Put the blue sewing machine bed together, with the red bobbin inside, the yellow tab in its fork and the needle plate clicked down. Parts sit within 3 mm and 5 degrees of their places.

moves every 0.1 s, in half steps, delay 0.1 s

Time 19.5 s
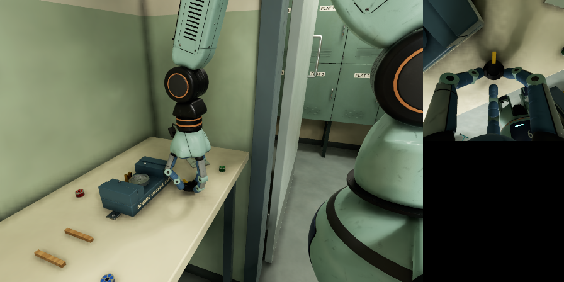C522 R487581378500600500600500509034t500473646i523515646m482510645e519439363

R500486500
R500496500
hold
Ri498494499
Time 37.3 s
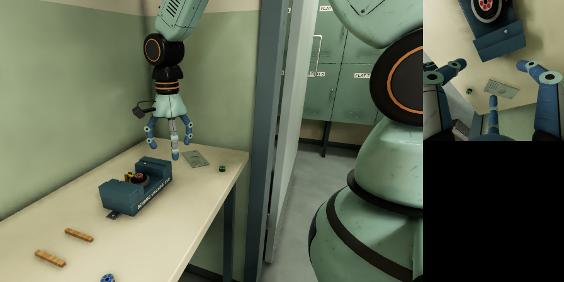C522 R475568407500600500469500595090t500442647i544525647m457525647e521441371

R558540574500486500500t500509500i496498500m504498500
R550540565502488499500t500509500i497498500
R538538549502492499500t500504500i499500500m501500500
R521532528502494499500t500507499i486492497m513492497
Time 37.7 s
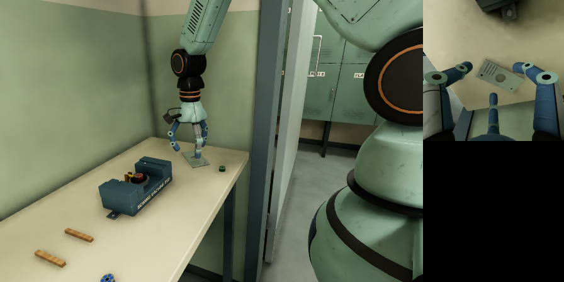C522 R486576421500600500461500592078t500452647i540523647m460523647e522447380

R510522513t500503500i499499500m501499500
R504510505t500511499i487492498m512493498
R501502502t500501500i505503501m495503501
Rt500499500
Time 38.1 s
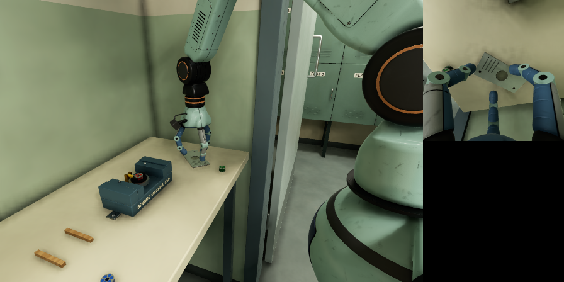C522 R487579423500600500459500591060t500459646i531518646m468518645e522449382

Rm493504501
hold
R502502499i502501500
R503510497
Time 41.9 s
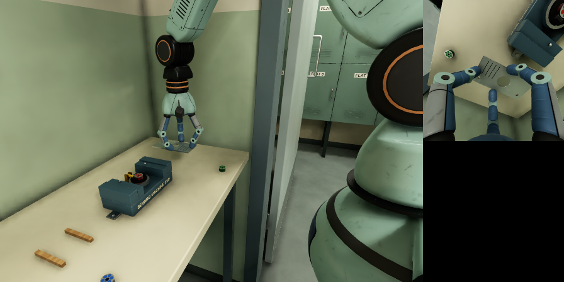C522 R475565408500600500403500525054t500466646i532516646m468517646e522440370

R471488465500440500500
R471490465500438500500
R472490467500438500500
R472492467500440500500
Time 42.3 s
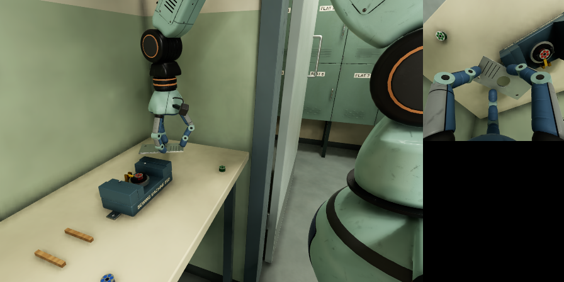C522 R470563401500600501401500484054t500466646i532516646m468517646e521440367

R471494465498440501500
R471496465498438501500
R469498466500438500500
R469502466500438500500
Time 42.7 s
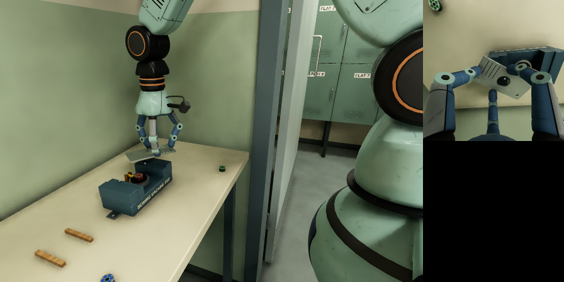C522 R463562393500600501422500437054t500466646i532516646m468517646e518440363

R472506467500440500500
R475512470500446500500
R479516474500454500500
R485520483500468500500
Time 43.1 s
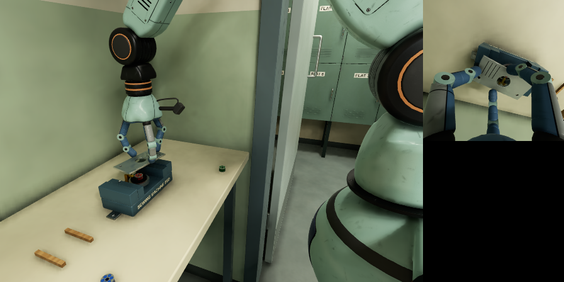C522 R457565386500600501454501411054t500466646i532516646m468517646e514442361

R491520491500484500500
R497512497500494500500
R500504500
hold
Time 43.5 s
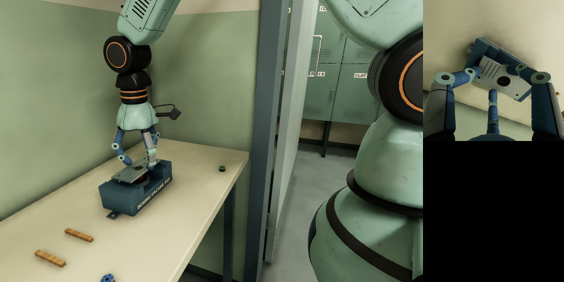C522 R456568385500600501461501408054t500466646i532516646m468517646e512444361

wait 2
R499502498
R500506496
R500510496
R501510497
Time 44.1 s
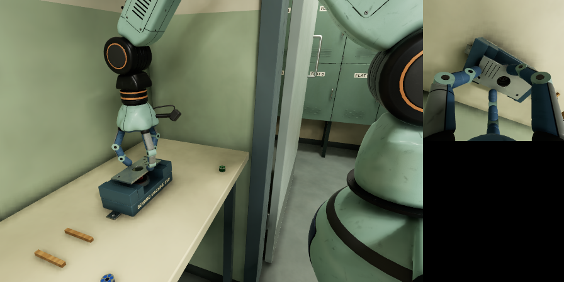C522 R456569384500600501461501408054t500466646i532516646m468517646e511444361

R500508500
R500506500
hold
hold
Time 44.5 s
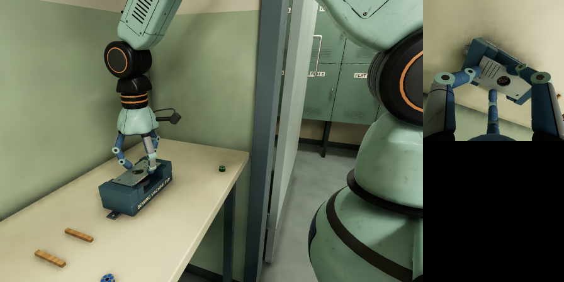C522 R456570384500600501461501408054t500466646i532516646m468517646e511445361

hold
Rt500506498i488495496m512495496
Rt500500499i494499498m506499498
Rt500493501i503504500m497503500
Rt500490501i506506500m494505500
Ri507506501m493506501
hold
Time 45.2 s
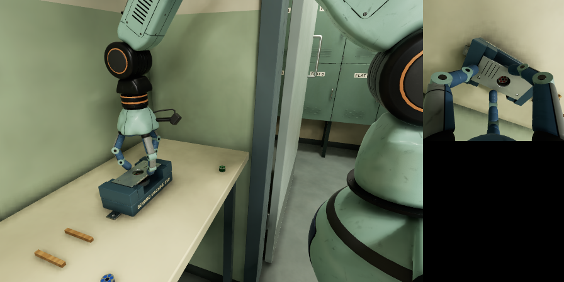C522 R456570384500600501461501408064t500459646i535520646m465519646e511445361

Ri502501500m498502500
hold
R500498500500498500500
R499492498500492500500
R499488494500484500500
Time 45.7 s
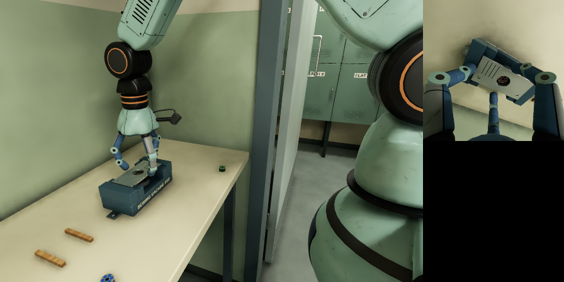C522 R456570384500600501462501408071t500457646i538522646m462522647e511445361

R498490490499476498500
R498494486497466499500
R496498482498458501500
R496500482500458500500
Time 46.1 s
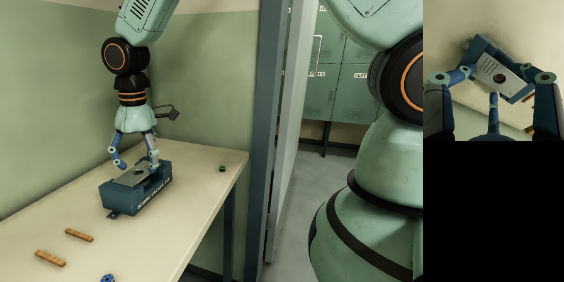C522 R456568382500600500483500401071t500457646i538522646m462522647e511443359

R497502484500462500500
R497506488500468500500
R498508492499476498500
R499510494499486498500
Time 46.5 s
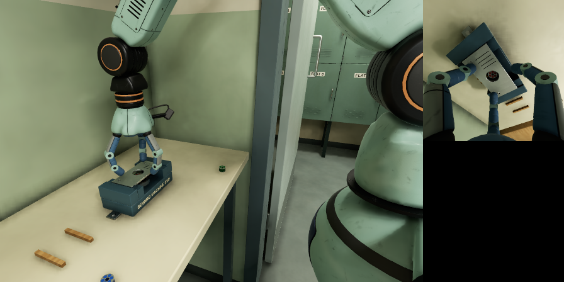C522 R455569379500600501510501400071t500457646i538522646m462522646e511444358

R499512498
R500514500
R500516500500500500500
R500518500m499500501
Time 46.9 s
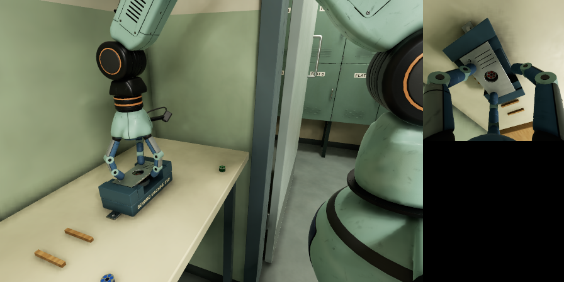C522 R455570378500600500514500401071t500456646i538522646m463522646e510445359

R502520499
Rt500499501
R500520500
Rm498500502
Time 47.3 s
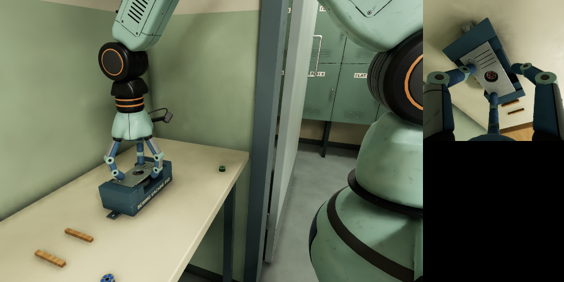C522 R454570378499600501514501401071t500457646i538522646m463522645e510444359

Rm498499503
hold
R502514499
R500502500
R502482499501500497500m497500502
R504458498505500502500
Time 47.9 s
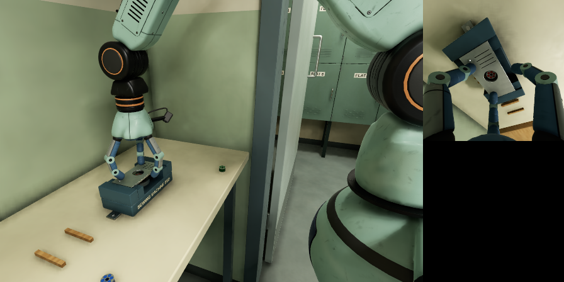C522 R455570378499600500514500401071t500456647i538522646m463521647e510444358

R509440496511500510500t500491499i508505500m492505499
R515438493518500516500
R518444492524500520500i507504500m495504498
R518450492526500523500m498502499
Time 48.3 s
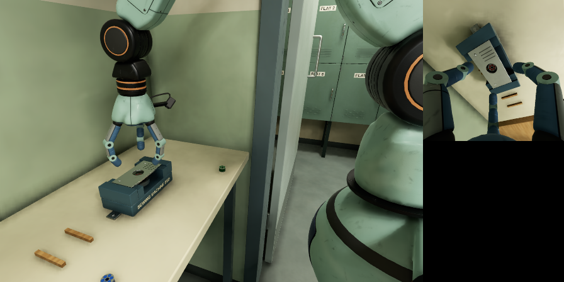C522 R457558377490599511514512402087t500448646i544526646m455525647e522433352

R517456490526500523500
R519460489526500523500
R519464489526500523500
R520468491526500523500
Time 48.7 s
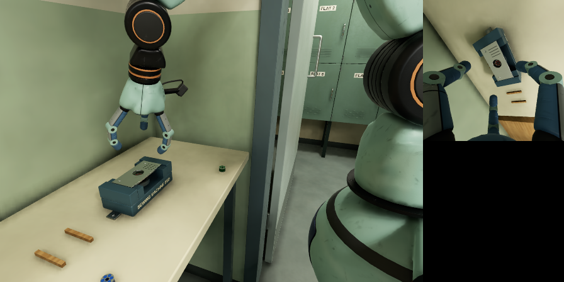C522 R460548376473592530510533406090t500447646i545526646m454526646e534425346

R520472491526500523500
R518474492524500524500
R514474492524500524500
R510478493521500521500
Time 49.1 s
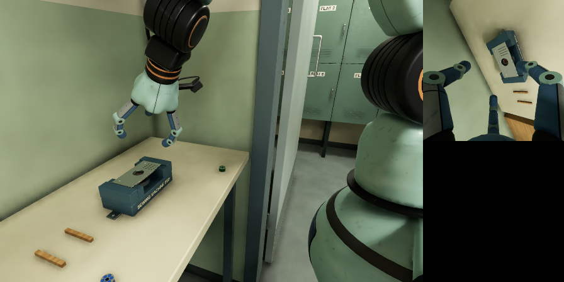C522 R464542374460580544503549413090t500447646i545526646m454526646e540423343

R508484494516500517500
R506490495512500512500
R504494498508500507500
hold
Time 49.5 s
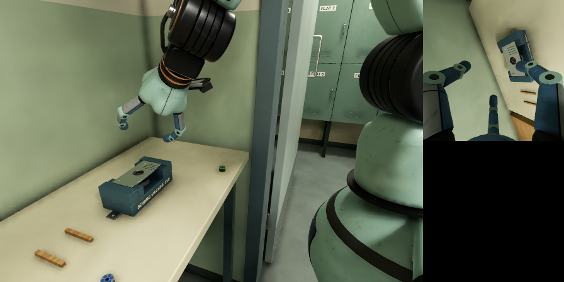C522 R466538373450568554496561421090t500447646i545526646m454526646e542422341

R500500500
hold
hold
hold
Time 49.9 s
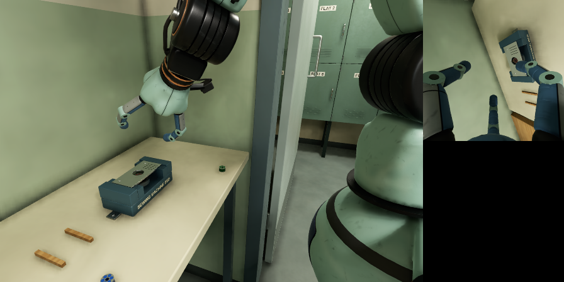C522 R466538373450567555496561421090t500447646i545526646m454526646e542422341

hold
hold
hold
hold
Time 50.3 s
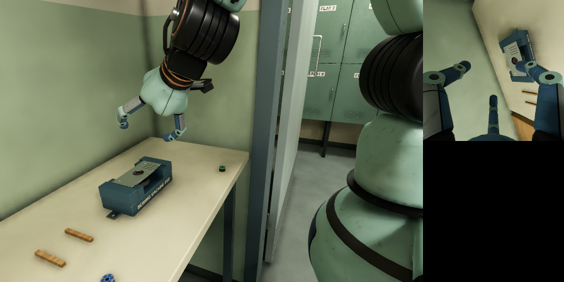C522 R466538373450567555496561421090t500447646i545526646m454526646e542422341

hold
hold
hold
hold
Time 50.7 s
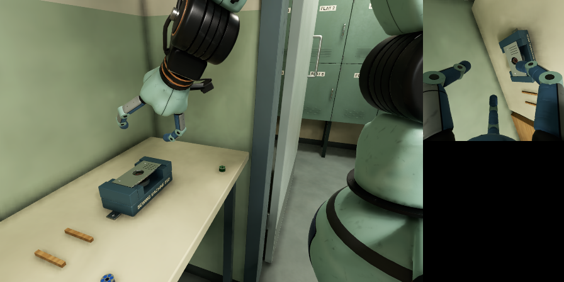C522 R466538373450567555496561421090t500447646i545526646m454526646e542422341

done
